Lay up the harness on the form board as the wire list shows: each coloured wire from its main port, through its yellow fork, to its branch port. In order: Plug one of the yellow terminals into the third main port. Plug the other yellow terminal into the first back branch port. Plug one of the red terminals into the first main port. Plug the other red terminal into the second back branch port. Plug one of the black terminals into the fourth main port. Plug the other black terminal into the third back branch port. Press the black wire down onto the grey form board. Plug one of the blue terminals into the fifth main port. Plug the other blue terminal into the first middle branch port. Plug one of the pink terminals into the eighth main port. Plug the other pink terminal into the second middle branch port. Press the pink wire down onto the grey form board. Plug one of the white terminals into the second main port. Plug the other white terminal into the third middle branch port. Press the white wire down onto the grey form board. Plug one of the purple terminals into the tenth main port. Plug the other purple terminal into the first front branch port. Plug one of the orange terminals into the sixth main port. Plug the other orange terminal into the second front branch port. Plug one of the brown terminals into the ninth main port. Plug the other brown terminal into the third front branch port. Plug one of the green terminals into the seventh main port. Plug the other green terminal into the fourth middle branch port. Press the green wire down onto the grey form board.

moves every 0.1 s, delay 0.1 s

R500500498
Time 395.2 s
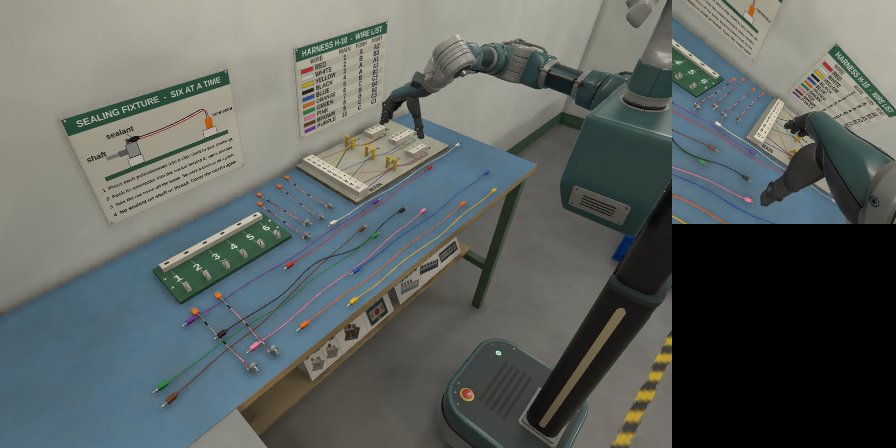C541 R544629491500600499429501570096t515488623i521606624m504606625r487607622l472604602e621601528

Rm500498500
Ri498500500m500481499r500489501l500498501
Ri496500500m500456485r500458494l502476507
Ri495500500m502445462r502437467l506446496
Rm502459456r503449447l507439468
Ri498500500m502482469r502476456l505461455
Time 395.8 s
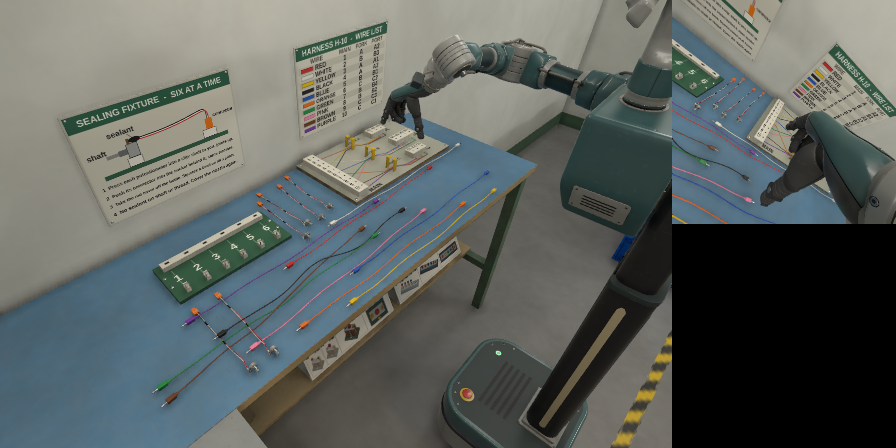C541 R544629491500600499429501570074t515488623i516605624m505548591r489543591l477550598e621601528

Rr501496479l501489465
Rm500499493l500501483
Rr500500498
Rr500501496l501500497
R500501497499500500500
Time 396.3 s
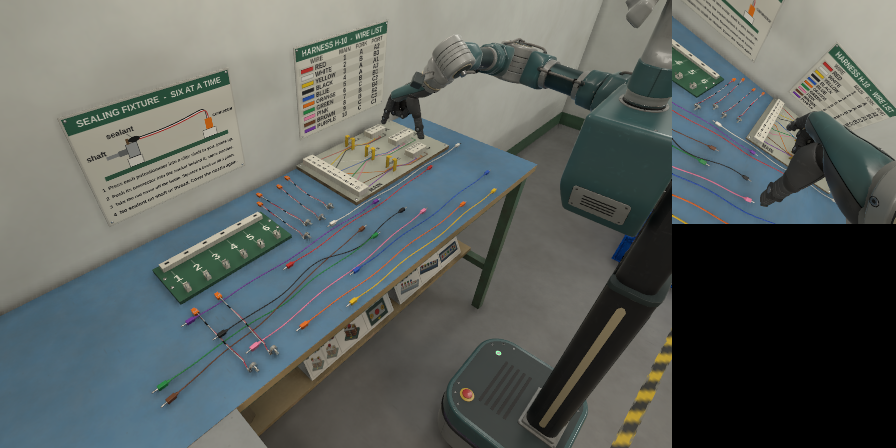C541 R544629491500600499429501570072t515488623i516605624m506543575r490540568l479539560e621601528

R500503495497501500500r500500498
R500505492494502500500r500500499
R500507489491503501500
R500509486489504501500
R501511483487505500500e504495504
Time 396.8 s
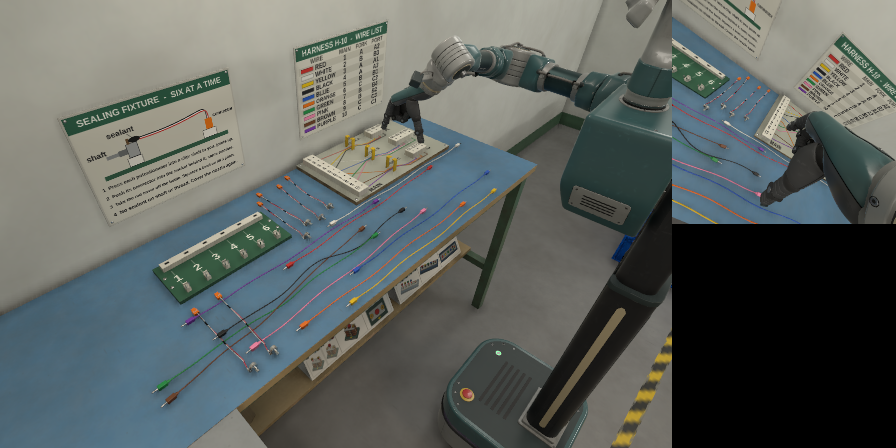C541 R544632487499599487431509572072t515488623i516605624m506543575r490540566l479539560e621605528

R502512479484506499500e505490505
R503512477481508499500e506494505
R504514474478509498500e504504503
R504513473476511497500e505504504
R505511470473514496500
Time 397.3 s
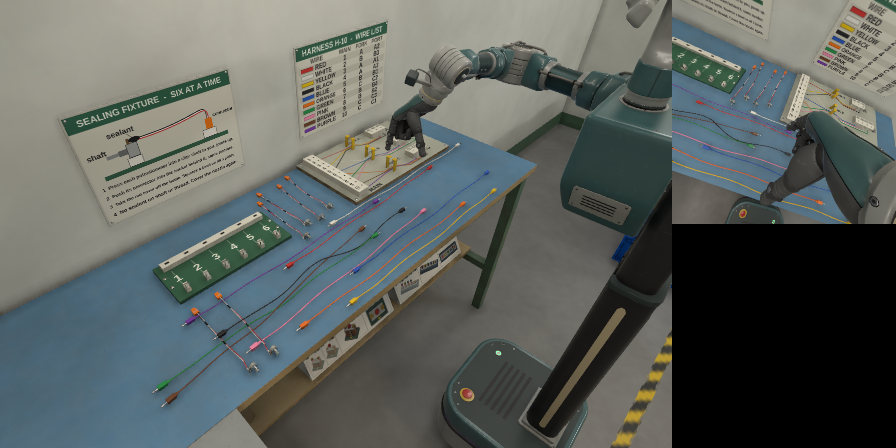C541 R545638474497589455443535574072t515488623i516606624m506543575r490540566l479539560e623603529

R506510468471517494500e506507504
R507508467469519491500e506503504
R507505467468521489500e506499504
R507503467466524486500e505506503
R506498468465527482500e508506505
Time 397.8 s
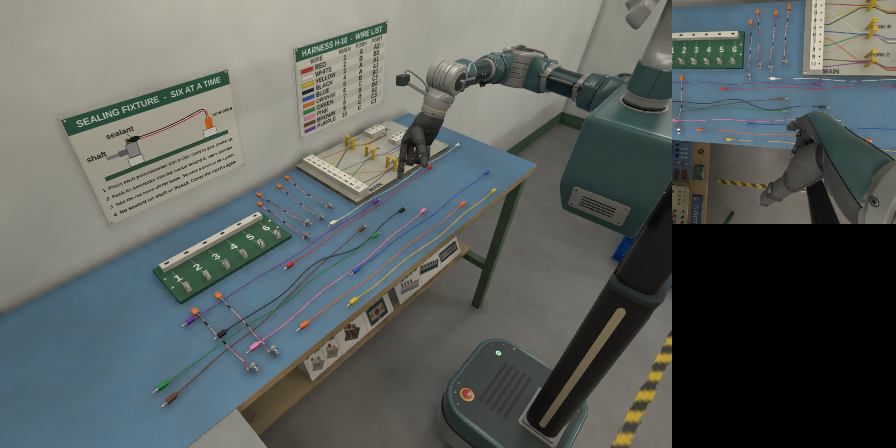C541 R547640457484555418476579557072t515488623i516606624m506543575r490540566l479539560e626606531

R505496470463529478500e507506504
R503494473462531475500e509508505
R501493478462532471500e508511504
R499491482462533466500e508509504
R496491487461535462500e510508505
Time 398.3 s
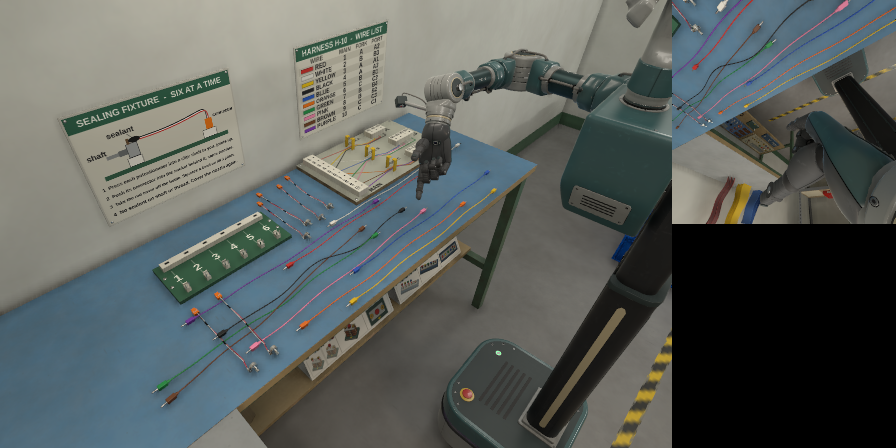C541 R547635444449511414534594493072t515488623i516606624m506543575r490540566l479539560e629609533

R493492491460535459500e509509504
R491493497460535455500e509509504
R488496503459535452500e511510505
R486499507458534450500e510510504
R484503510457534449500
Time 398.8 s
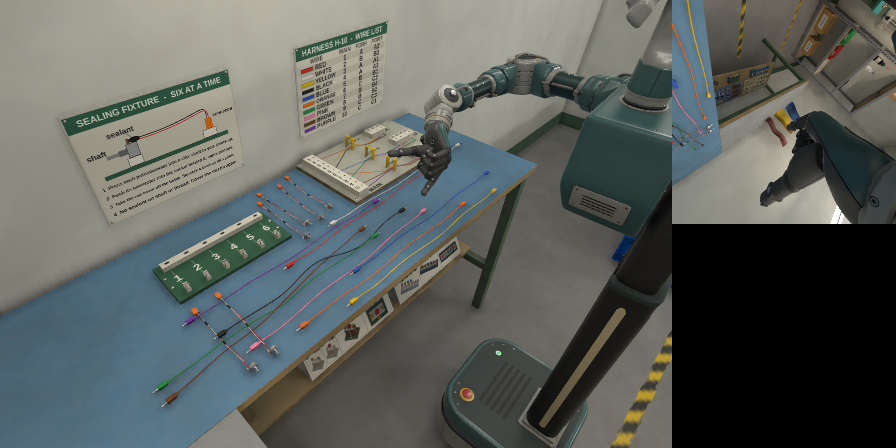C541 R540633446415518451552518416072t515488623i515606624m506543575r490540566l479539560e634612535

R479504512456534448500
R473503512455535451500
R468501511457535457500
R466500508462534465500
R467500506467532471500
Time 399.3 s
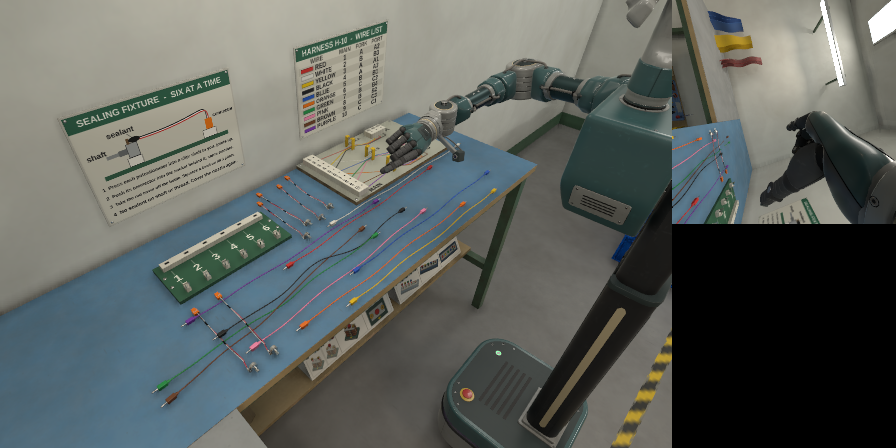C541 R527636454423558473477435427072t515488623i515606624m506543575r490540566l479539560e633616534

R469501506471531474500e482504489
R474504507472530476500e483504489
R479507507473530477500e482503488
R484511507474530478500e483504488
R489514507476530479500e482501487
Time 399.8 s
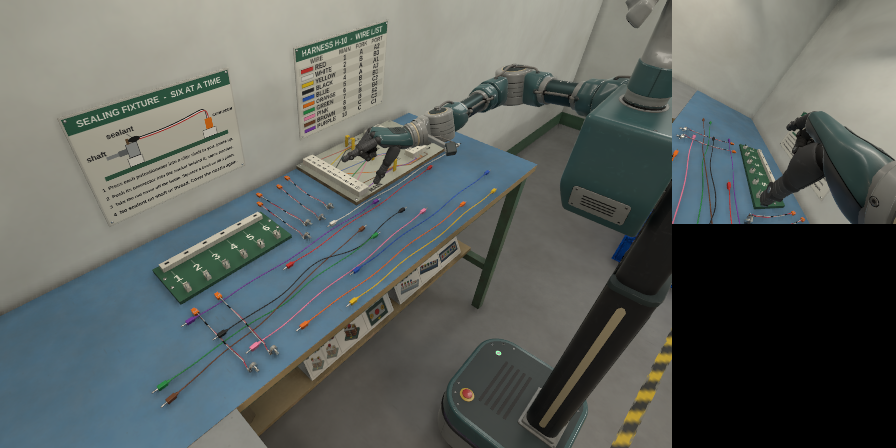C541 R515640459439575475425435490072t515488623i515606624m506543575r490540566l479539560e624617528

R494516507478530480500e483501487
R498517506480529481500e483502486
R502517505482528482500e484503486
R506516504485527484500e485501487
R510515504488527485500e485499487
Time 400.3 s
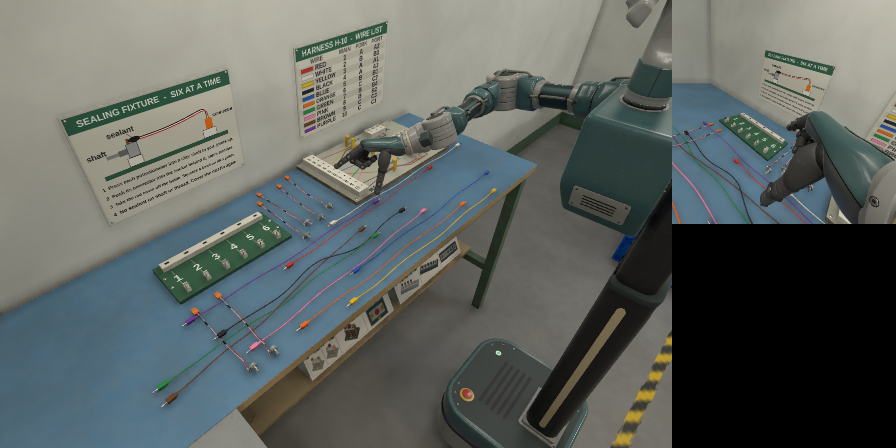C541 R516649463452584475419468550072t515488623i515606624m506543575r490540566l479539560e616619522

R512512503490525486500e486500487
R514510503492524487500e487498488
R515509503494523489500e488499488
R517508502496521490500e488498488
R517506501497519491500e489500488
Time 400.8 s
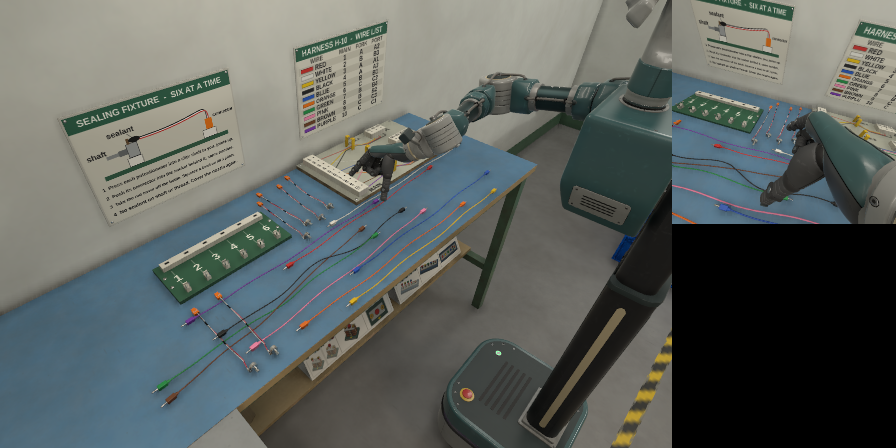C541 R524655465460590480443493582072t515488623i515606624m506543575r490540566l479539560e610618517

R517504501498518492500e490499489
R517503501499516492500e492499491
R516502501500514493500e493499492
R515501500501512494500e493499492
R513500500501511495500e494499493
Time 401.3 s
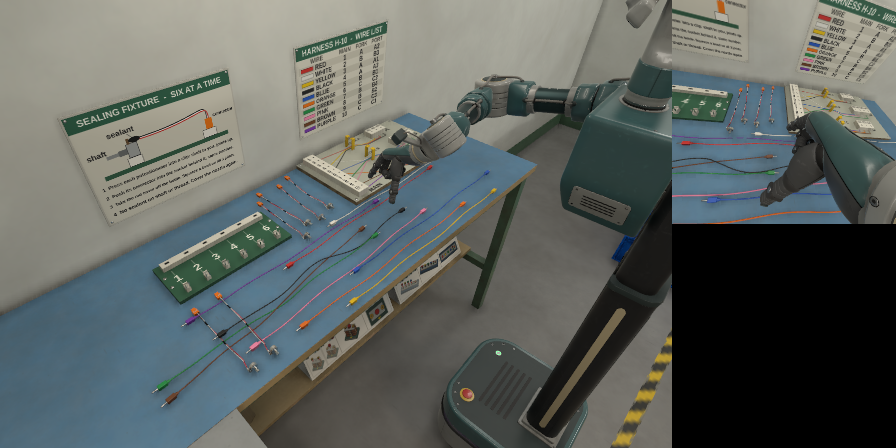C541 R532657466467594489467500594072t515488623i515606624m506543575r490540566l479539560e606618512

R512500500501509496500
R509499500501508497500
R508500499501506497500
R505499499501504498500
R504500499
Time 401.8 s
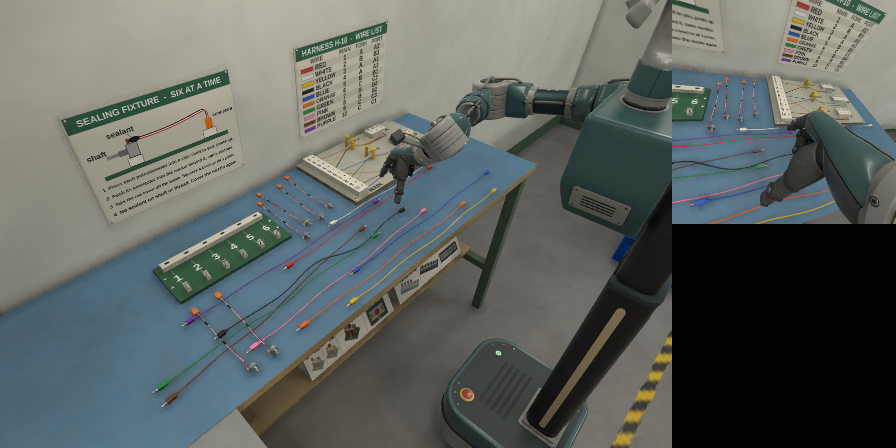C541 R537657467471596494479500598072t515488623i515606624m506543575r490540566l479539560e604618510

R502499499500501500500
hold
hold
R500500499
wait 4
R501499498
hold
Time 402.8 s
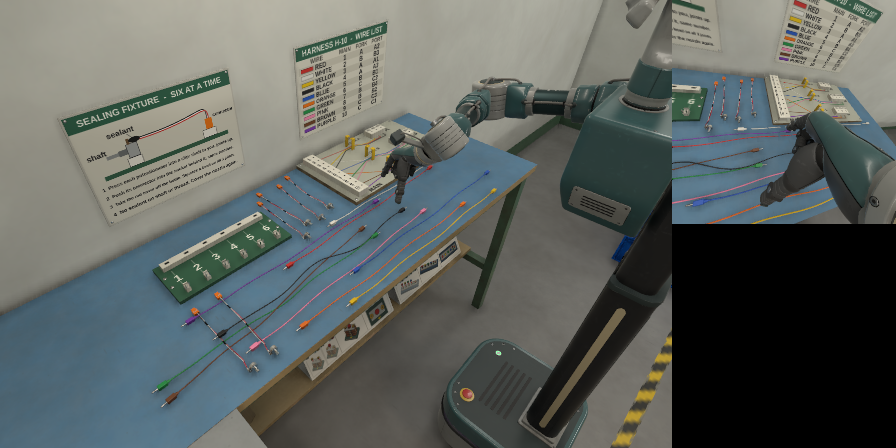C541 R537657467471596494480500598072t515488623i515606624m506543575r490540566l479539560e604619509

R501500499
hold
hold
R501502499
R501508499e500507501
R501517499e500516501
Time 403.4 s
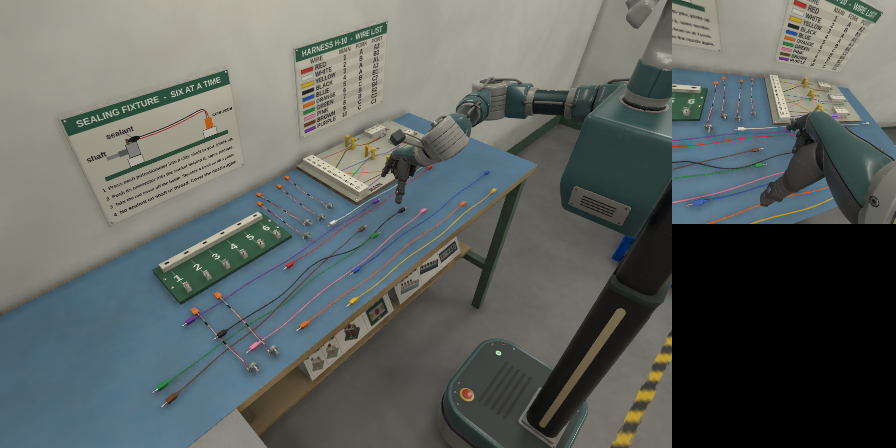C541 R537658466471596494480500598072t515488623i515606624m506543575r490540566l479539560e604620510

R500523499e500523500
R500523499e500523500
R501519499e500520500
R501511499
hold
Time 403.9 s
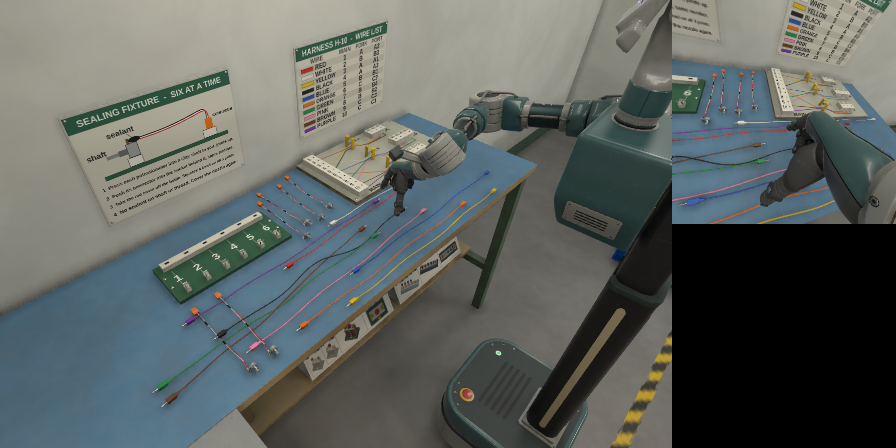C541 R537668466471596494480500598072t515488623i515606624m506543575r490540566l479539560e604629510

hold
hold
hold
hold
B501499505
B503498516
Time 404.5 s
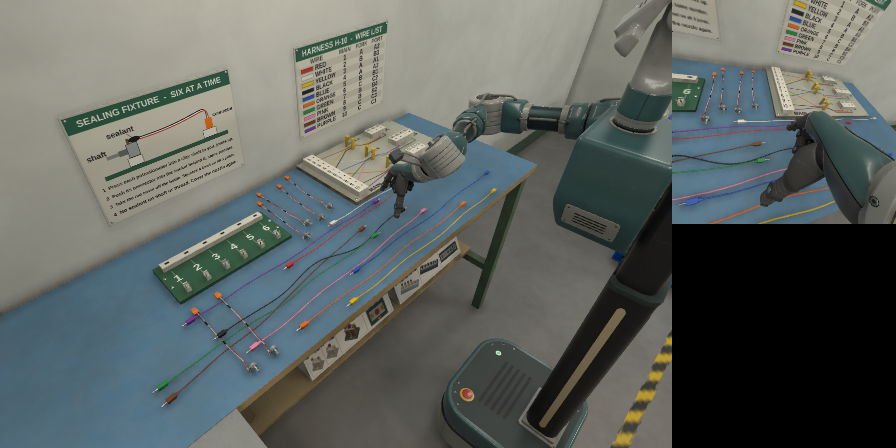C541 R537668466471596494480500598072t515488623i515606624m506543575r490540566l479539560e604629510

B506496531
B509495546
B512493559
B514492569
B516491575
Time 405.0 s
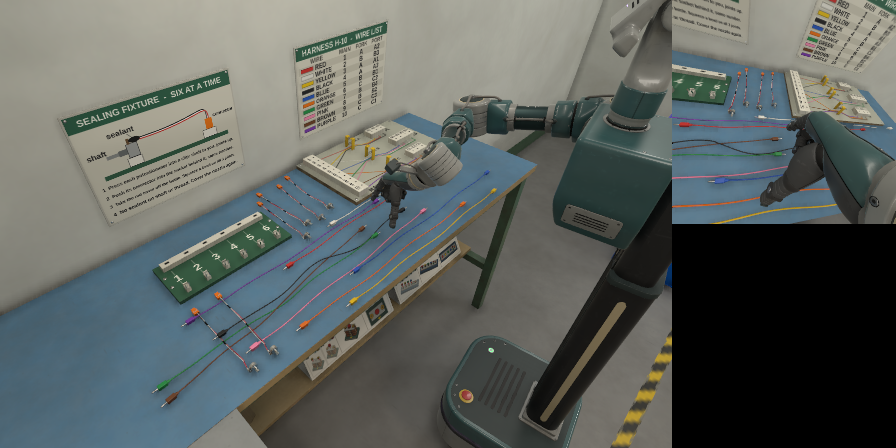C541 R529668452473596489464500593072t515488623i515606624m506543575r490540566l479539560e588629506

B516490579
B516490579
B516491577
B515492571
B513493562
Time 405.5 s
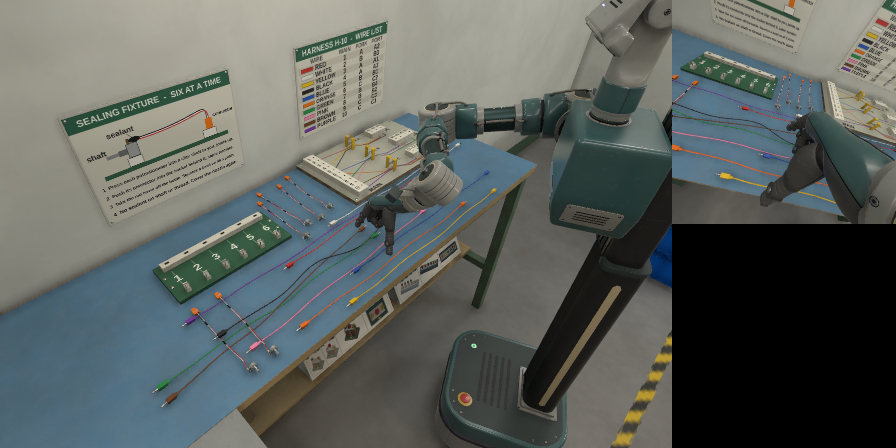C541 R522668426477596482440500580072t515488623i515606624m506543575r490540566l479539560e564629494

B510494550
B507496537
B504497522
hold
hold
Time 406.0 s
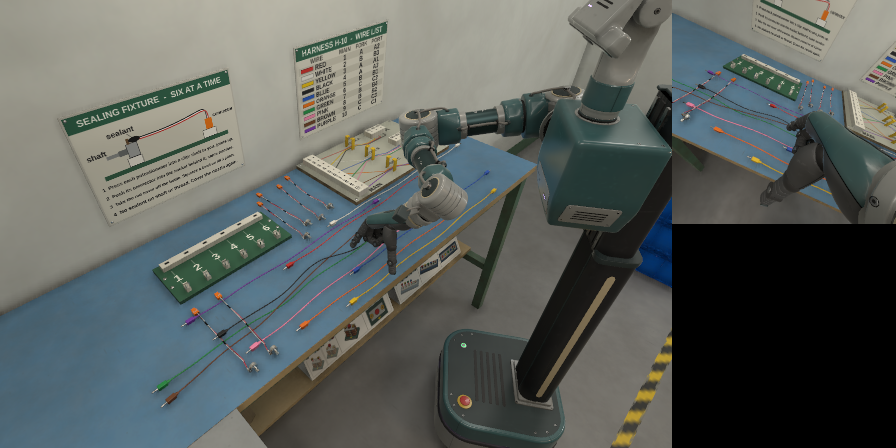C541 R521668415479596480431500573072t515488623i515606624m506543575r490540566l479539560e555629487

hold
hold
hold
R501512498t500504501i500496501e499495500
R502526498t500510501i500491501e500499500
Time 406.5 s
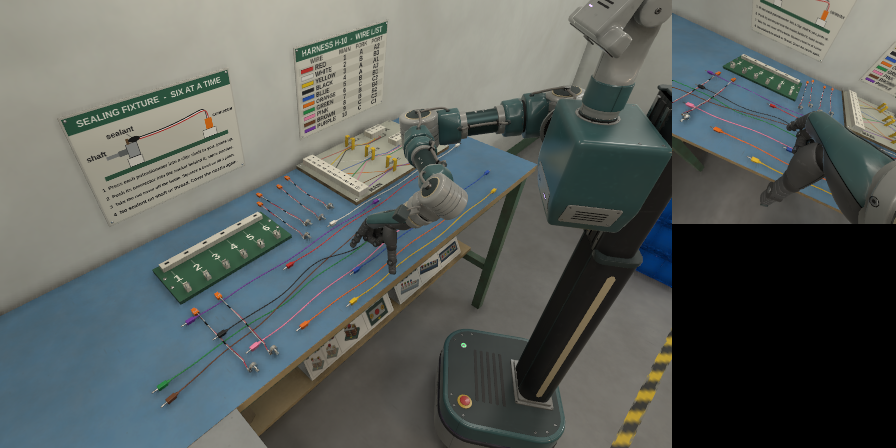C541 R521670415479596480432500573071t515489623i515604624m506543575r490540566l479539560e555629487

R502541497t500511501i500489501e502510498
R501548496t500511500i500487497e505524497
R501545496t500510495i500487489e508533496
R501535497t500512488i500486483e510536498
R502519499t501512483i501489486e508525499
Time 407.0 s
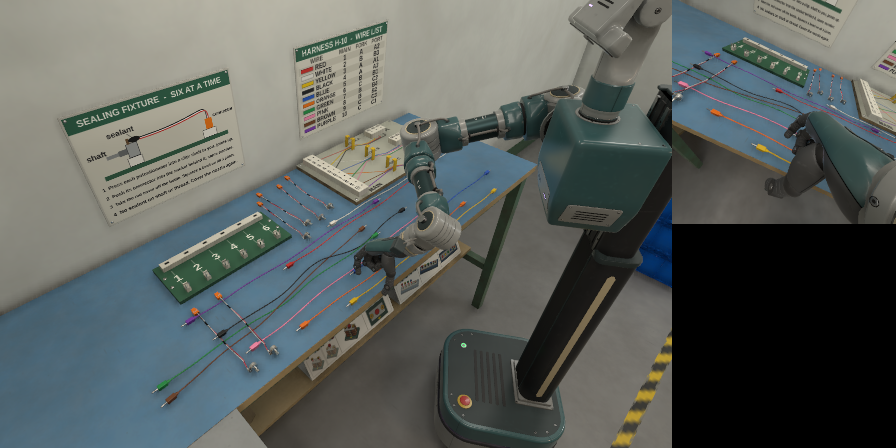C541 R521690413479596480432500573040t515508620i516582615m506543575r490540566l479539560e558640485

R501507500t501509487i501490493e504511500
Rt501511493i501490499
R501500499t500511498i501489500
Rt501511499i501495500
Rt501508499i501495499
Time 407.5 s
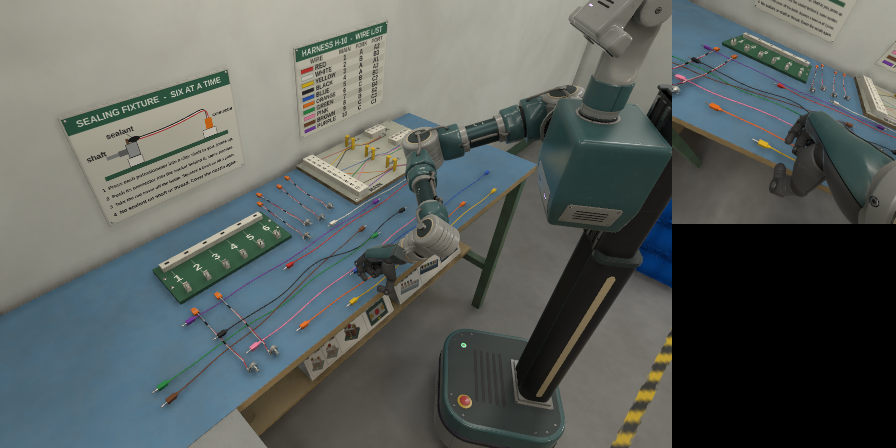C541 R522692413479596480432500573016t517525607i517567608m506543575r490540566l479539560e559643485

Rt500500499i500498499
Rt500501498i502491496m500500498r500500498l500500498
Rt500497500i500499500m501500500r500501500l500500499
Rt500503501r500500501
R496501497t500503501i499501502m500500501r500500501l500500501
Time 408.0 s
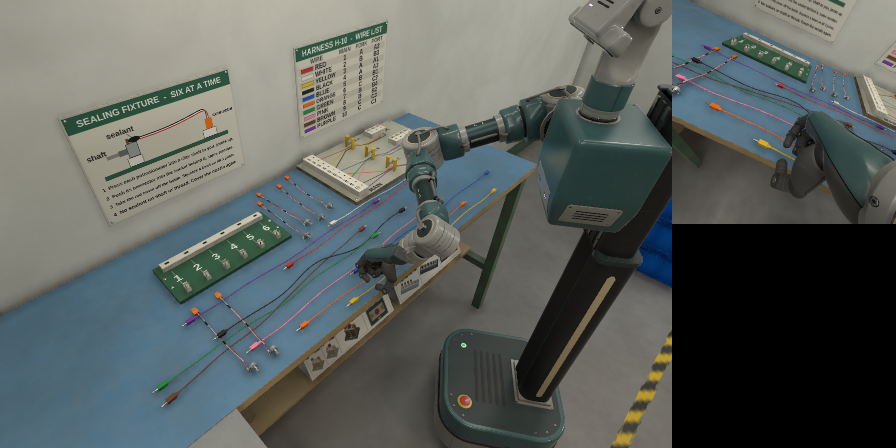C541 R522692413479596480432500573012t517527606i518563607m507543574r490540566l479539559e559643485

R488504490501500499500t500504500
R480506483502500498500t500505500i500497501
R476508478502500498500t501503499i501497499
R475509478502501499500t501508497i502492496m500500497r500500497l500500498
R477511479502501499500t500502500i500497500m500501500r500500499l501500500e504505470
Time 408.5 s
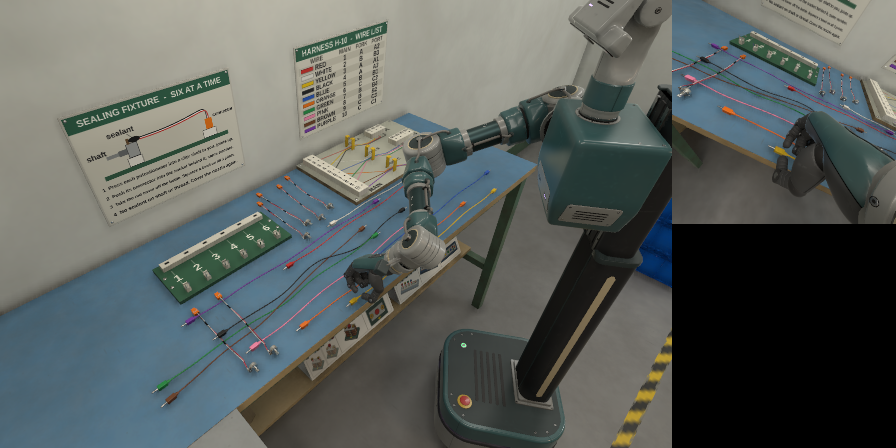C541 R512696406481597483432500573002t518534605i519559607m506543574r490540566l479539559e559643475

R482512484t500502501m500500501r500500501e506510475
R491513492t500501500i500498500m500500501r500500501l500500501e506511486
R498511498t501510495i502489494m500500497r500501498l500500498
Rt500499500i500501500m500501500r499500500l500500501
Rt499498502m500500501r500500501l500500501
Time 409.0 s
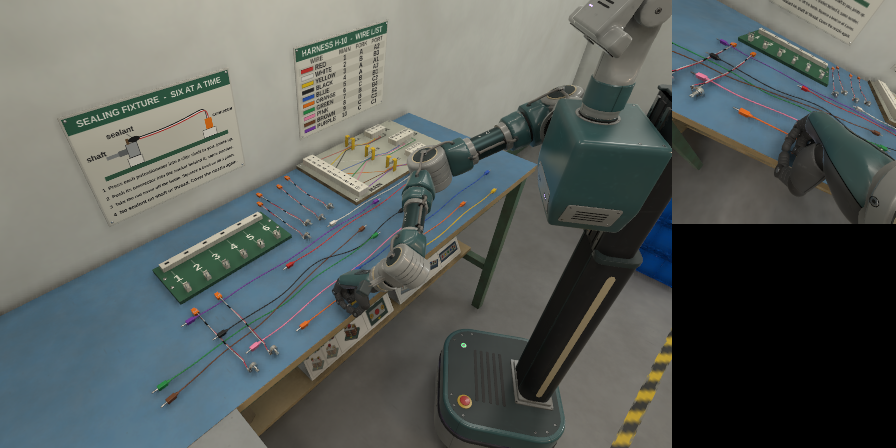C541 R507701402482597484432500574000t518540604i519552605m506544572r490541565l479539558e561646468

Rt499496503m500500502
Rm500500501
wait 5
R500500501
R500501501
R501503501
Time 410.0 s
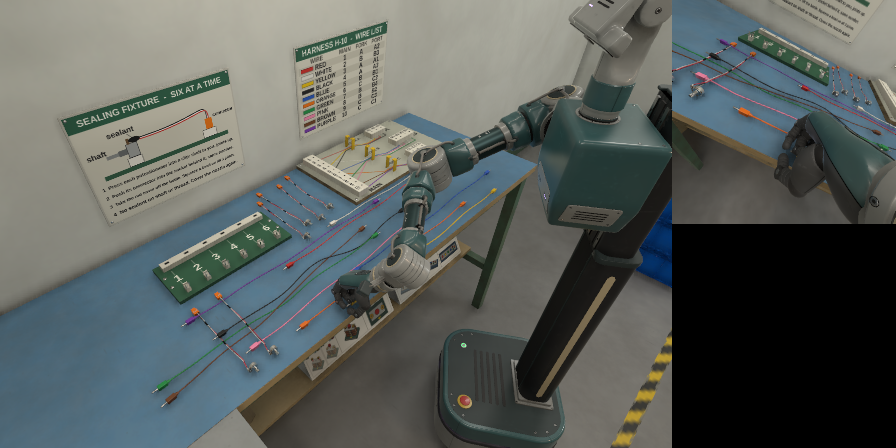C541 R507701402482597484432500574000t517536607i519558607m506544574r490540566l478539560e561646468

R502504500
R501504500
R501503500
R501503500
R501503500
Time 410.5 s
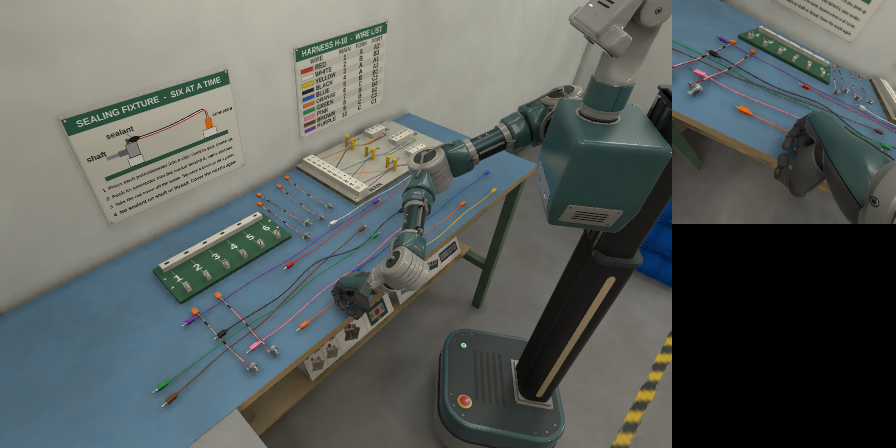C541 R507703402482597484432500574000t517536607i519558607m506544574r490540566l478539560e561647468

R501503500
R501503500
R501503500
R501503500
R501503500e503508499
